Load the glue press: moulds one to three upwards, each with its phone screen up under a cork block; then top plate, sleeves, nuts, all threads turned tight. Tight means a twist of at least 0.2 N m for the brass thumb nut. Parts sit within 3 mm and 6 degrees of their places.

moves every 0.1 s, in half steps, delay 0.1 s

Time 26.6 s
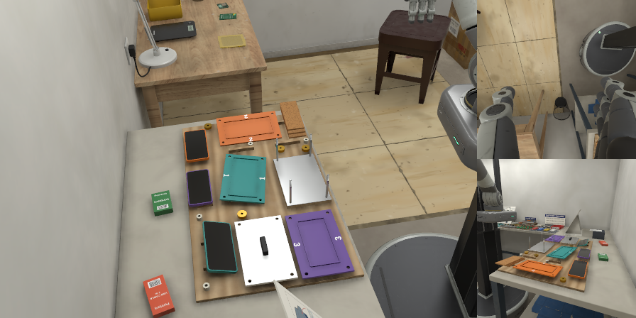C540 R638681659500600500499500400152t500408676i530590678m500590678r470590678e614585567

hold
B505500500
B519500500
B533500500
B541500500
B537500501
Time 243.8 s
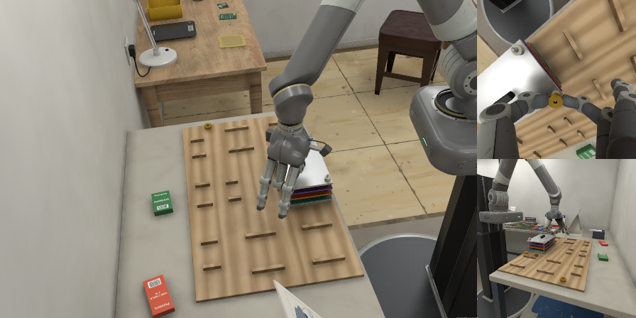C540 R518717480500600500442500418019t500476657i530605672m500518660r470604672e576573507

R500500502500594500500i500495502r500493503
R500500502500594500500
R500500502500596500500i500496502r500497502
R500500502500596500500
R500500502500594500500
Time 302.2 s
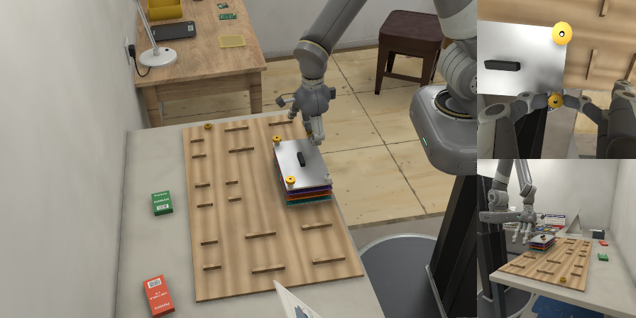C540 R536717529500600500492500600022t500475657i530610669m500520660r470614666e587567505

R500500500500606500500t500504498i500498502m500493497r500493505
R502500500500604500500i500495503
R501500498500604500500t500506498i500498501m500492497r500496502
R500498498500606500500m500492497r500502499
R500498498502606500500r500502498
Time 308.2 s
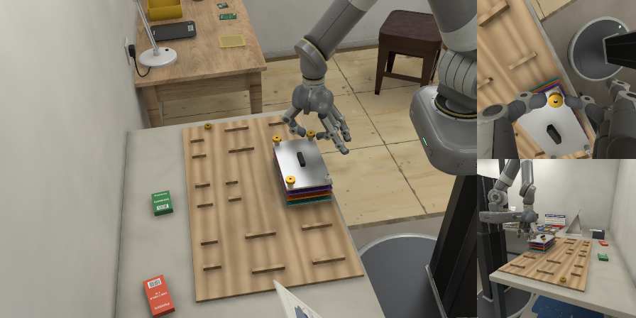C540 R536717528500600500593500463030t500471658i530601673m500525660r470604673e582572485

Ri500514490r500512492
R500500500500492500500i500509493r500511491
R500500502500456500500i500505495r500509492
R500500502500420500500i500503497r500505496
R500500502500404500500r500504496
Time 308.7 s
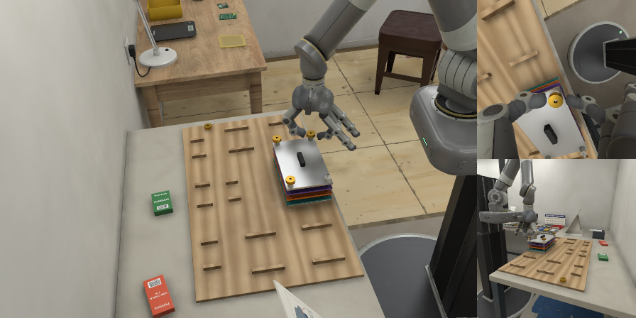C540 R536717528500600500597500477031t500471658i530622659m500526660r470621660e583571487

R500500502500402500500
R500500500500404500500r500502498
R498500500500404500500r500501499
R500500500500404500500
R500500500500404500500
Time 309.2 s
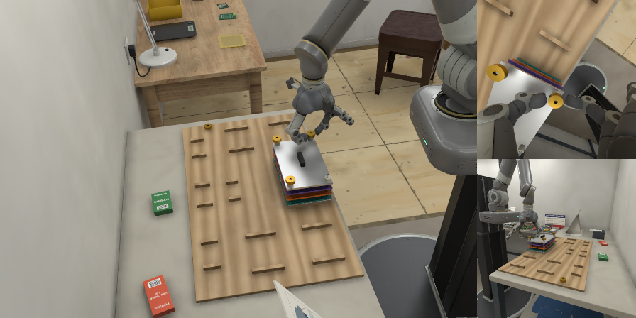C540 R536717529500600500576500565031t500471658i530624657m500526660r470625657e585568497

R498498500500404500500
R498498500500404500500
R500500500500404498500
R500500500500404498500
R498500500498404500500
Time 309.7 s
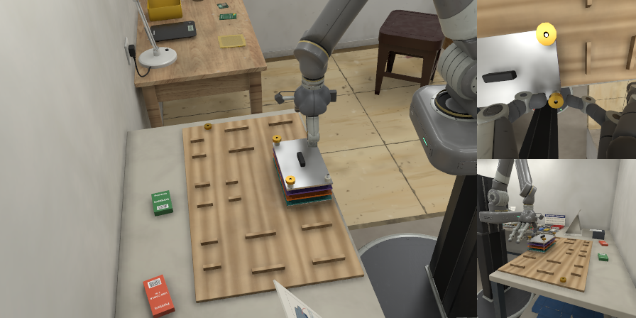C540 R536717529500600501493500600031t500471658i530624657m500526660r470625657e587567505

R500500500498404500500
R502500500500404500500
R500500500500414500500t500505500m500495500
R498500500500452500500
R498500500500486500500m500495500
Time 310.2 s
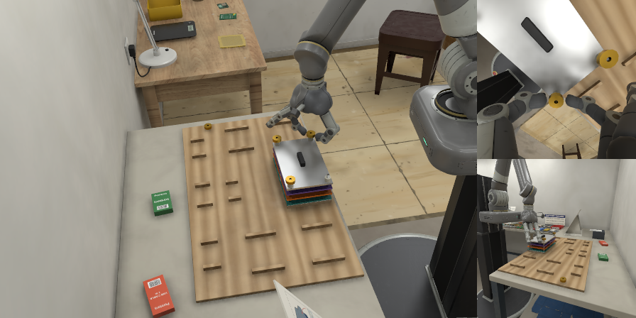C540 R536717529500600500417500556030t500472658i530624657m500525660r470625657e588566511

Rt500499500m500495500
Rt500498500m500495500
R500500500500504500500t500499500m500499500
R502500500500512500500t500503499i500498502m500497498r500497502
R502500500500546500500t500505498i500494505m500494496r500493506
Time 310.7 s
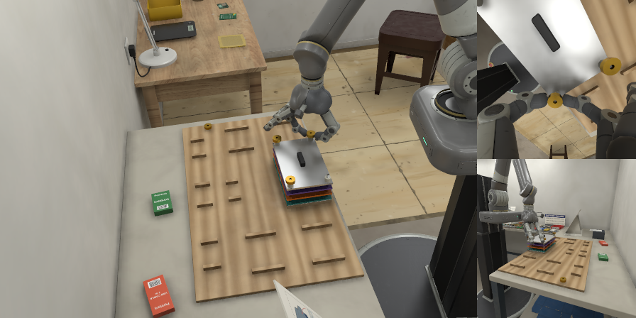C540 R535717529500600500414500551023t500473658i530624657m500519661r470625657e588566511

R502500501500580500500t500505498i500492506m500492496r500492506
R502500500500594500500t500506498i500492506m500491496r500492506
R502500500500596500500i500492506m500491496r500492506
R502500500500598500500i500492505r500492505
R502500500500596500500i500492505r500492505
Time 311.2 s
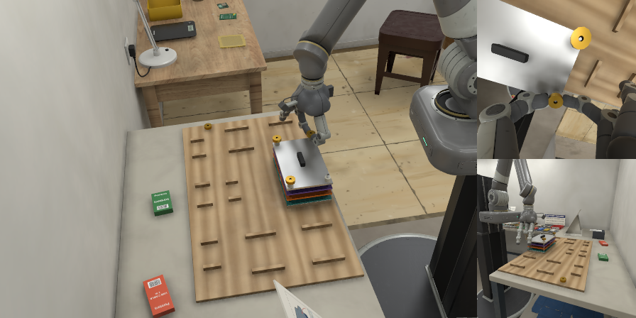C540 R536717529500600500468500595020t500476657i530614665m500519660r470614665e587567507

R502500500500596500500i500492505r500492505
R502500500500596500500i500493504r500492505
R502500500500596500500i500493504r500492504
R502500500502594500500i500493504r500492504
R500500498502594500500i500494503r500493504
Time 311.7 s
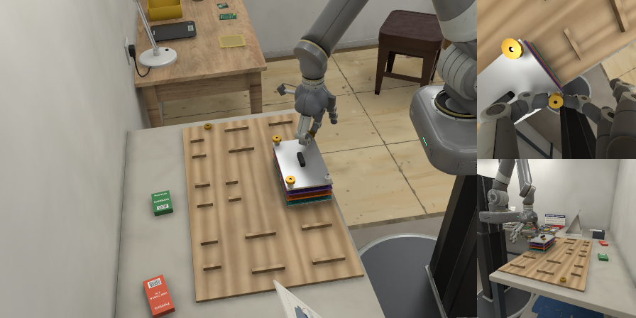C540 R536717529500600499557500582020t500476658i530603672m500519660r470602673e585568500

R500500498500596500500i500494503
R500500500500596500500
R500500498500596500500
R500500498502596500500
R500500500502586500500t500503499m500494498e494510467
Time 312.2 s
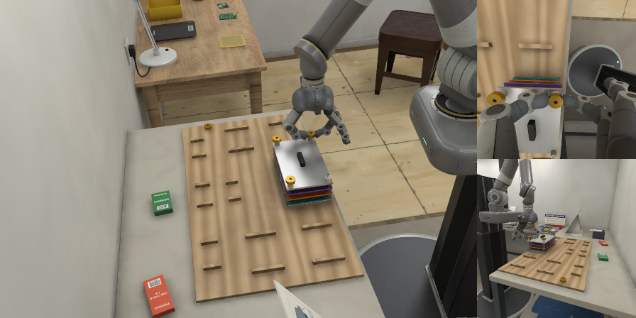C540 R536717528500600499600500503020t500476658i530595676m500519660r470595676e583570491

R500500500500550500500t500501499m500498499
R500500500500516500500t500499500i500501500m500501500
Rt500498500m500502500
Rt500497500m500503500
Rt500495500i500499500m500504500
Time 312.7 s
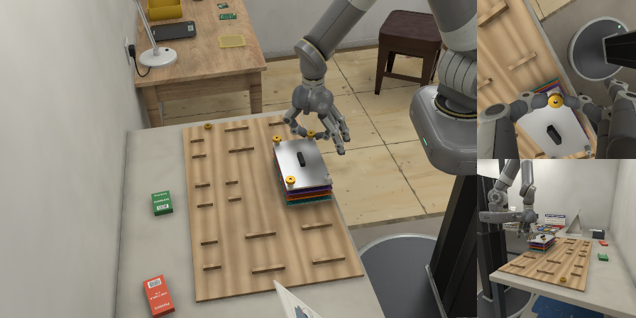C540 R536717528500600500593500462023t500474658i530596676m500520660r470595676e582572486

Rt500496500i500499500
Rt500499500i500512494m500504500r500512493
Ri500517491r500517491
Ri500516490r500520488
R500500500500496500500i500515489r500516489
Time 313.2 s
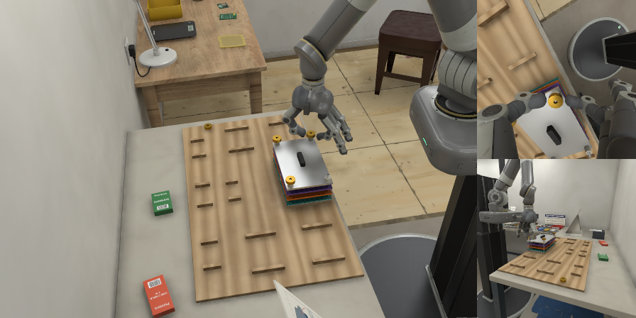C540 R536717528500600500593500463031t500471657i530606671m500526660r470605671e582572486

R500500500500464500500i500513490r500512490
R500498502500424500500r500509493
R500498502500406500500i500506496
R500500502498404500500
R500500500498406500500
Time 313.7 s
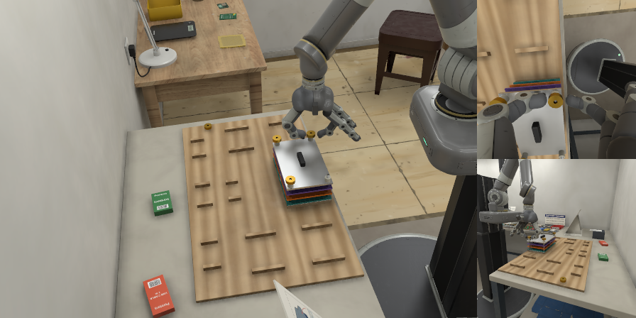C540 R536717529500600500599500510032t500471658i530624658m500526660r470624658e584570492

R498500500500406500500
R499500502500404500500i500502498
R500500500500404500500i500502498
R500498500500404500500
R500500500500410500500t500503501m500496500
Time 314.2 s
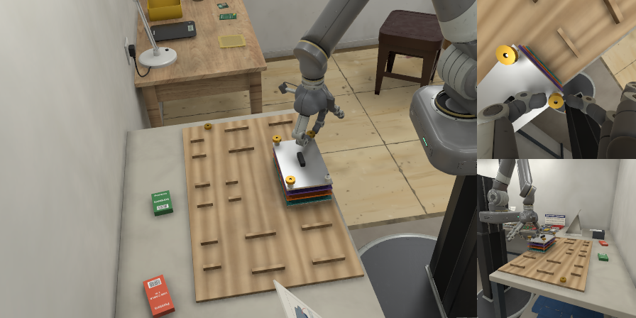C540 R536717529500600500552500586032t500471658i530623659m500526660r470624657e586567501

R498500500500442500500t500505501m500495500
Rt500505500m500495500
Rt500504500m500495500
Rt500498500m500495500
Rt500499499m500499499
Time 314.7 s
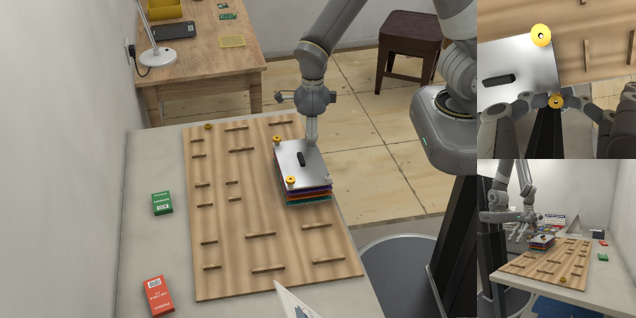C540 R536717529500600500509500600022t500475658i530622659m500521660r470624657e586567504

R502500501500506500500t500502498i500501499m500495497r500499501
R502500500500536500500t500507496i500497502m500489494r500495504
R502500500500570500500t500509495i500493505m500486492r500492507
R500500498500586500500i500492506m500487493r500493506
R500498498500588500500t500510496i500495504m500486493r500492506
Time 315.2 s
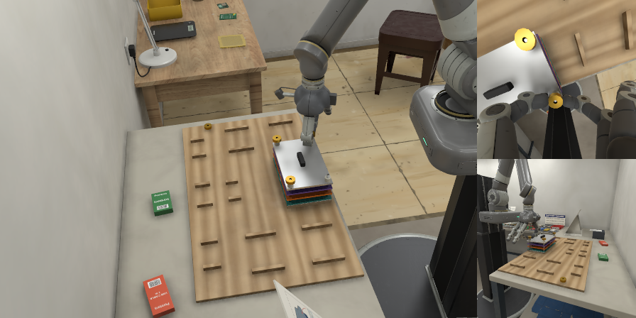C540 R536718529500600500537500593019t500476657i530616665m500518659r470620661e586567502

R500498498500588500500i500498501m500486494r500491506
R500498498500588500500r500493505
R500498500500588500500i500499500r500492505
R500500500500588502500t500508496i500495503m500485493r500492505
R500500500500586502500i500493504r500494503
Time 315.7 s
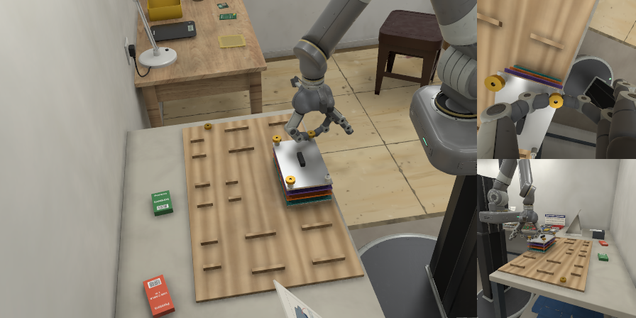C540 R536717529500600500594500533018t500477657i530609669m500518659r470609670e584569494

R500500500500582500500t500507497i500495503m500488495
R500500500500554498500t500503499i500501499m500495498r500502499
Rt500499500i500505497m500501500r500504498
R500500500500502500500t500498500m500502500
Rt500497500m500503500
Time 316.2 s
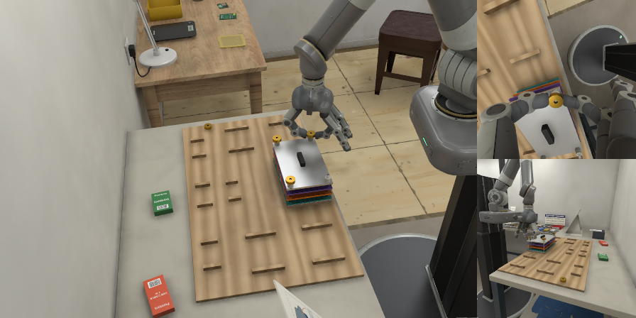C540 R536717528500600500597500476020t500476658i530605671m500519660r470605672e582571487

Rt500496500m500503500
Rt500495500i500508495m500505500r500509494
Rt500498500i500512491r500513491
Ri500511491r500513491
R500496500i500505496r500510492
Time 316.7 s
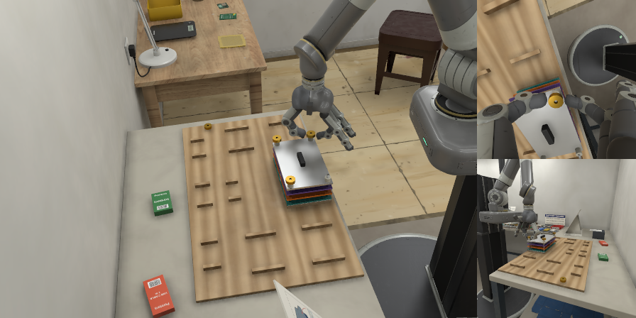C540 R536717528500600500597500476030t500471658i530616665m500525660r470613666e582571487

R500488500i500506495r500506495
R500476500i500505496r500505496
R500466500i500505496
R498462500500496500500t500499500i500505496m500502500
R491464506500488500500i500505496r500501499
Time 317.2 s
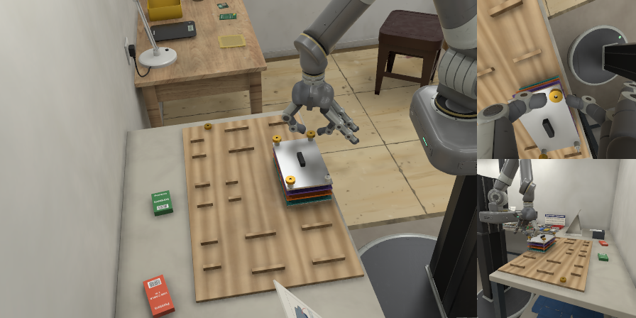C540 R536713528500600500597500476031t500472658i530620661m500526660r470624658e587569488

R482472511500478500500
R473478515500468500500
R466484519500460500500
R462488522500452500500i500502498
R457492525502446500500
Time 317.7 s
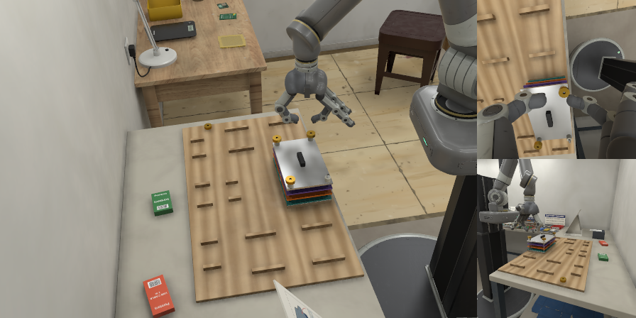C540 R531705532500600500600500500034t500471657i530623659m500528660r470625657e589567491

R454496524500444500500
R454500524500446500500
R455502526500446500500i500503497
R455504526500444500500
R455506526500444500500
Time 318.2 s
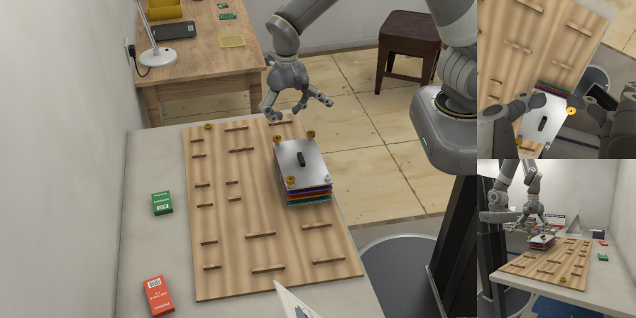C540 R518704539501600500586499551034t500471657i530623659m500528660r470625657e580571496

R455506526500444502500
R455506526500444502500
R457508525500446500500
R457510525500446500500
R455510526500444502500
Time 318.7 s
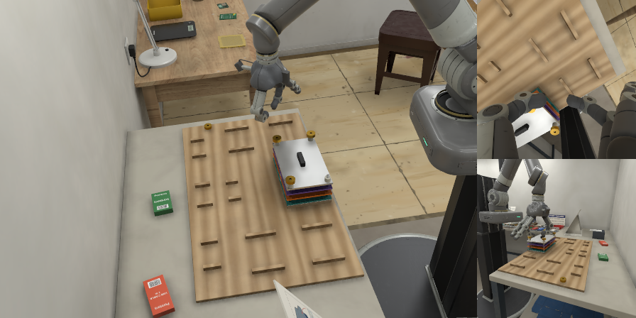C540 R506706546501600501547499588034t500471657i530622659m500528660r470625657e571576503

R457510525500444502500
R454510524500446500500
R455512526500446500500
R455514526500444502500
R457514525500444502500
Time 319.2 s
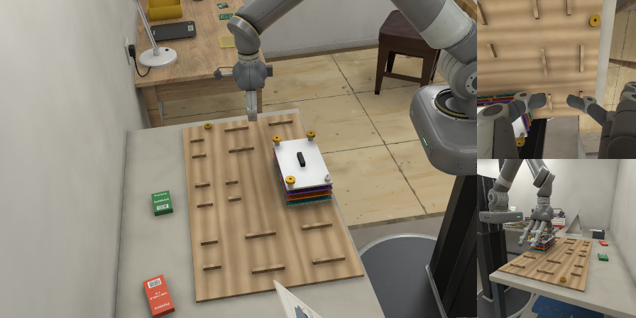C540 R493709553501600501495499600034t500471657i530622659m500528660r470625657e562583512

R457514525500446502500
R455514526500446502500
R455516526500446500500
R456516523500446500500
R456518523500446502500
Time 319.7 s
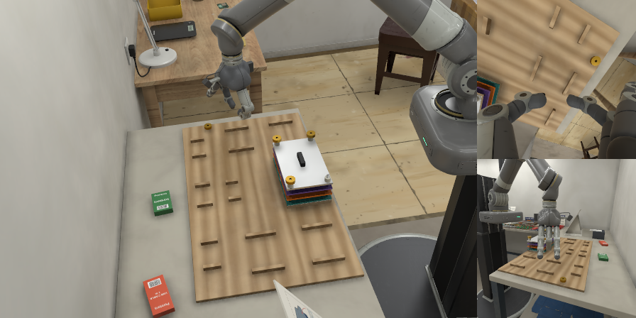C540 R481713560500600501444499583034t500471657i530622659m500528660r470625657e555591522

R457518525499446502500
R457518525499444502500
R457520525500446502500
R457520525500446502500
R457522525500448502500
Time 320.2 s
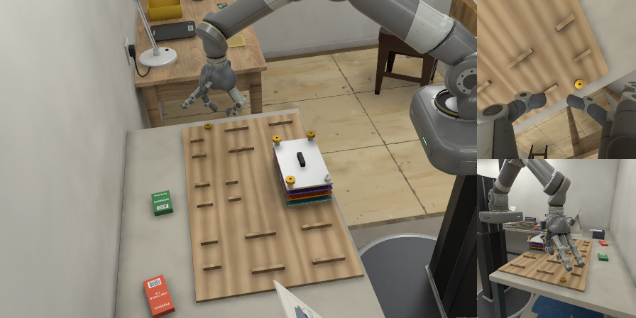C540 R469719567499600500410499543034t500471657i530622659m500528660r470625657e549603532

R458524523500450502500
R464524519500456502500
R471522518500464502500
R479520514500472502500
R484518508500480500500
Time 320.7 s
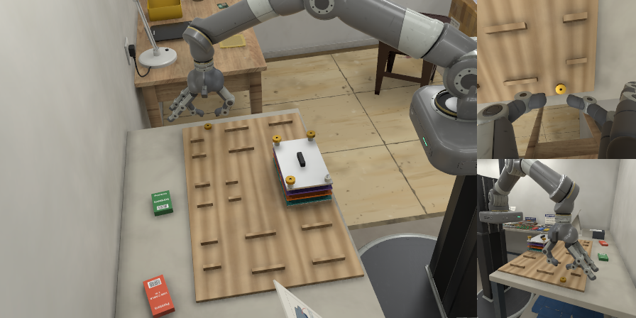C540 R458725573498600500400498499034t500471657i530622659m500528660r470625657e544617539

R491518504500488500500
R495516503
R499512502500498502500
R500508500
hold
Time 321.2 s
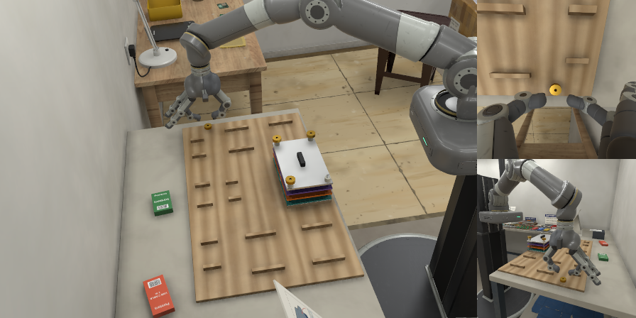C540 R455730574498600500401498488034t500471657i530622659m500528660r470625657e542623541

hold
R500500500
hold
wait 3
R500510500
R500520500
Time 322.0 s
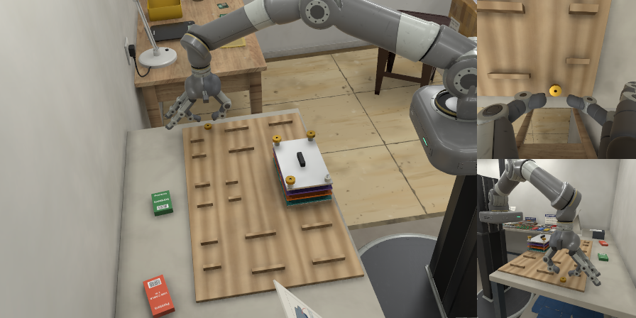C540 R455730574498600500401498488034t500471657i530622659m500528660r470625657e542623541

R500526500
R500526500
R500520500
R500516500
R502512500
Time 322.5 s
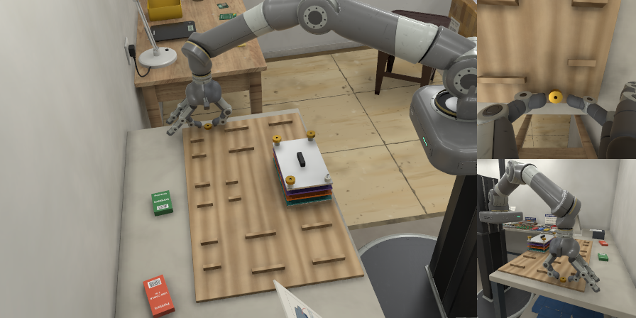C540 R455737574498600500401498488034t500471657i530622659m500528660r470625657e541627541

R502508500t500504500i500502498m500496500
R500506498t500505500m500495500
Rm500495500
R500502500i500503497m500495500
Rt500502501m500495500
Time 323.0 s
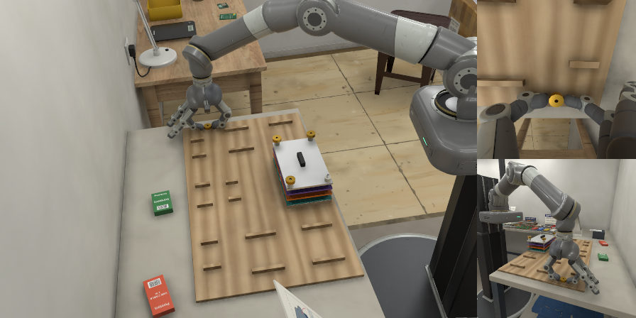C540 R456739574498600500401498488025t500475657i530621660m500523660r470625657e541628542

Rt500498501m500499500
Rt500499499i500503497m500497498r500499501
R500502500t500501498i500499500m500495497r500495505
Rt500503498i500495504m500493496r500493506
Ri500493505r500492507
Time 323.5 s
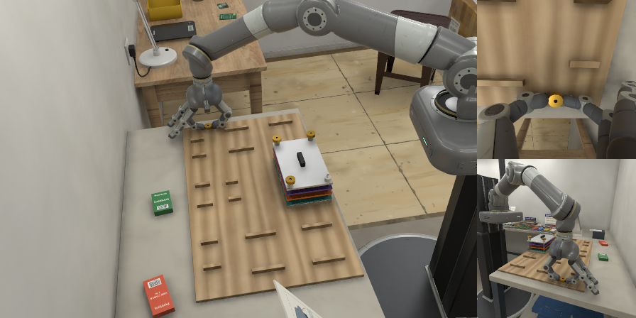C540 R456739574498600500401498488023t500474657i530618663m500520659r470622659e541628542

Rt500505499i500495504m500493498r500491507
Ri500497502m500494498r500493505
Ri500499500r500494504
R500498500i500499501m500493498r500496503
R500490500i500496502r500495503
